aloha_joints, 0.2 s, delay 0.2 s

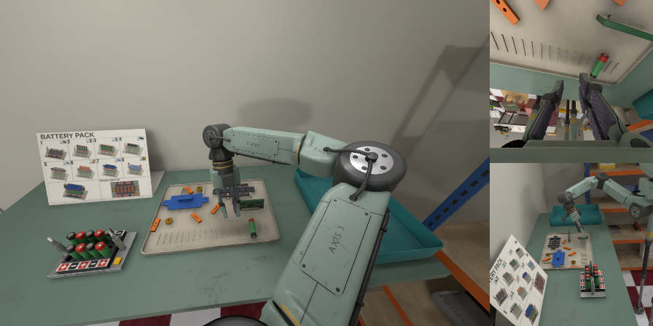R joints 55 112 -90 108 -54 101 40, 603 -7 113, -37 -8 -92, 22 -97 -1, 27. Torso joints 615. Base. Camera 243 -11 561, 81 -10 -58, -12 -99 0
[0.952, 1.954, -1.567, 1.883, -0.949, 1.756, 0.693, 0.23, 0.615, 0.000, 0.000, 0.000]

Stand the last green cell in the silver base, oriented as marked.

[1.067, 1.923, -1.645, 1.788, -0.955, 1.779, 0.703, 0.23, 0.615, 0.000, 0.000, 0.000]
